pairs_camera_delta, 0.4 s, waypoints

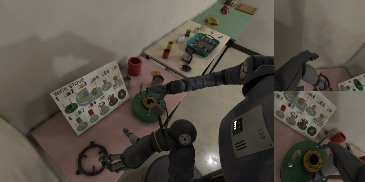R 102 49 924, -13 65 74, -69 -60 40, 96, tips 15 -11 123, 23 100 126, 6 104 126, -10 43 58, -22 41 53. L -72 177 477, -70 4 71, 54 -62 57, 96, tips 15 12 123, 21 -106 124, 4 -106 125, -13 -107 122, -28 -104 102. Camera 1621, 10 -63 -77

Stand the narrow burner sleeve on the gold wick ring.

R: position x=-31 y=-106 z=+63 rotation rx=-9.4 ry=-7.6 rz=+10.0 grip=-1 thumb thumb_x=+0 thumb_y=-1 thumb_z=+0 index index_x=+1 index_y=+5 index_z=-1 middle middle_x=+0 middle_y=+2 middle_z=+0 ring ring_x=+0 ring_y=-2 ring_z=+7 little little_x=+0 little_y=-1 little_z=+5 | L: position x=+0 y=+0 z=+0
